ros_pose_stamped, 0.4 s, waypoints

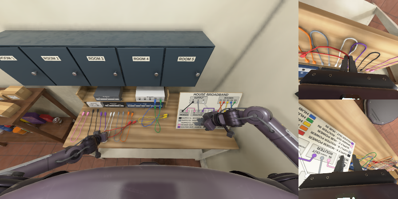R 402 -308 185, 32 32 -89, -70 72 1, 25. L 375 336 46, 56 12 -82, -21 98 0, 4. Base. Head 0 52. Camera 128 0 769, 61 0 -79, 0 -100 0
right_pose: {position: {x: 0.4019, y: -0.3083, z: 0.1846}, orientation: {x: -0.365, y: 0.901, z: 0.091, w: 0.217}}
right_gripper: {position: 0.0250}
left_pose: {position: {x: 0.3750, y: 0.3356, z: 0.0459}, orientation: {x: -0.101, y: 0.948, z: 0.032, w: 0.299}}
left_gripper: {position: 0.0037}
base: {forward: 0.0000, left: 0.0000, turn_left: 0.000}
head: {pan: -0.001, tilt: 0.907}

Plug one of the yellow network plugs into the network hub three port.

right_pose: {position: {x: 0.4017, y: -0.3083, z: 0.1847}, orientation: {x: -0.365, y: 0.901, z: 0.091, w: 0.217}}
left_pose: {position: {x: 0.3749, y: 0.3357, z: 0.0461}, orientation: {x: -0.101, y: 0.948, z: 0.032, w: 0.299}}
left_gripper: {position: 0.0001}
